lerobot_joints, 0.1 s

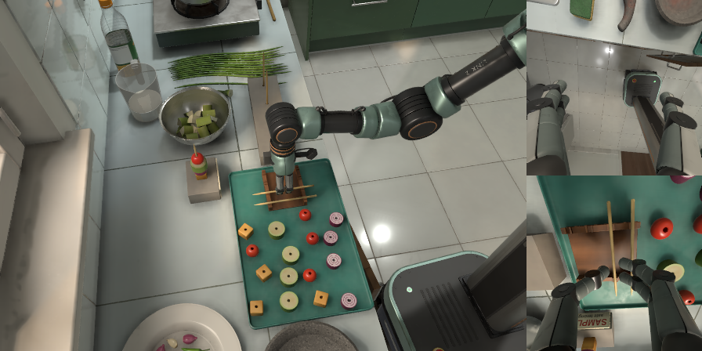R joints 34 8 69 6 -103 -87, 593 -300 67, 1 0 -100, 11 99 0, 13, tips 0 -16 146, 12 14 147, -12 14 147. L joints -21 136 122 -60 49 -61, 412 363 277, 0 0 -100, 0 -100 0, 126, tips 0 75 145, 12 -74 147, -12 -74 147. Torso joints 775. Base. Camera 768 300 1014, -12 -55 -82, -97 25 -3
{"right_j1.pos": 34.4, "right_j2.pos": 7.8, "right_j3.pos": 68.7, "right_j4.pos": 6.5, "right_j5.pos": -102.7, "right_j6.pos": -86.6, "right_grip.pos": 10, "right_thumb_x.pos": 0.0, "right_thumb_y.pos": -15.6, "right_thumb_z.pos": 145.5, "right_index_x.pos": 11.5, "right_index_y.pos": 14.4, "right_index_z.pos": 146.9, "right_middle_x.pos": -11.5, "right_middle_y.pos": 14.3, "right_middle_z.pos": 146.7, "left_j1.pos": -20.7, "left_j2.pos": 136.0, "left_j3.pos": 122.1, "left_j4.pos": -59.6, "left_j5.pos": 48.9, "left_j6.pos": -60.7, "left_grip.pos": 100, "left_thumb_x.pos": 0.0, "left_thumb_y.pos": 75.1, "left_thumb_z.pos": 145.4, "left_index_x.pos": 11.5, "left_index_y.pos": -74.1, "left_index_z.pos": 146.5, "left_middle_x.pos": -11.5, "left_middle_y.pos": -74.1, "left_middle_z.pos": 146.5, "t1.pos": 774.9, "forward.pos": 0.0, "left.pos": 0.0, "turn_left.pos": 0.0}

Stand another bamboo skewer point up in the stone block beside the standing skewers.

{"right_j1.pos": 34.7, "right_j2.pos": 7.6, "right_j3.pos": 67.8, "right_j4.pos": 6.3, "right_j5.pos": -102.4, "right_j6.pos": -86.8, "right_grip.pos": 10, "right_thumb_x.pos": 0.0, "right_thumb_y.pos": -15.0, "right_thumb_z.pos": 145.4, "right_index_x.pos": 11.5, "right_index_y.pos": 14.0, "right_index_z.pos": 147.0, "right_middle_x.pos": -11.5, "right_middle_y.pos": 13.9, "right_middle_z.pos": 146.7, "left_j1.pos": -20.6, "left_j2.pos": 135.9, "left_j3.pos": 122.2, "left_j4.pos": -59.7, "left_j5.pos": 49.0, "left_j6.pos": -60.6, "left_grip.pos": 100, "left_thumb_x.pos": 0.0, "left_thumb_y.pos": 75.2, "left_thumb_z.pos": 145.4, "left_index_x.pos": 11.5, "left_index_y.pos": -74.1, "left_index_z.pos": 146.5, "left_middle_x.pos": -11.5, "left_middle_y.pos": -74.1, "left_middle_z.pos": 146.5, "t1.pos": 774.9, "forward.pos": -0.1, "left.pos": -0.1, "turn_left.pos": 0.0}
